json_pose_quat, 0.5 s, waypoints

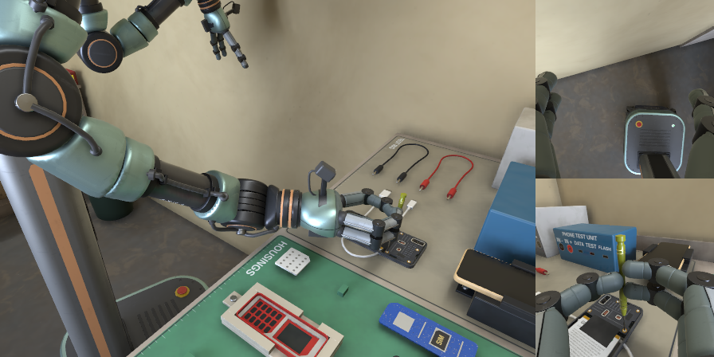R 323 -492 79, 77 -64 0, -64 -77 2, 0, tips 0 -10 130, 12 6 131, -12 6 131. L 439 242 161, 37 0 -93, 0 -100 0, 126, tips 0 75 145, 12 -74 147, -12 -74 147. Base. Camera -75 -741 398, 47 72 -51, 84 -55 0
{"right": {"position": [0.323, -0.492, 0.079], "rotation": [0.249, 0.668, -0.235, 0.661], "gripper": 0.000, "thumb": [0.000, -0.010, 0.130], "index": [0.012, 0.006, 0.131], "middle": [-0.012, 0.006, 0.131]}, "left": {"position": [0.439, 0.242, 0.161], "rotation": [0.002, -0.982, 0.000, -0.189], "gripper": 0.126, "thumb": [0.000, 0.075, 0.145], "index": [0.012, -0.074, 0.147], "middle": [-0.012, -0.074, 0.147]}, "base": [0.000, 0.000, 0.000]}

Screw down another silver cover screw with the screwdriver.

{"right": {"position": [0.320, -0.492, 0.077], "rotation": [0.387, 0.602, -0.377, 0.588], "thumb": [0.000, 0.006, 0.122], "index": [0.012, -0.012, 0.116], "middle": [-0.012, -0.013, 0.112]}}
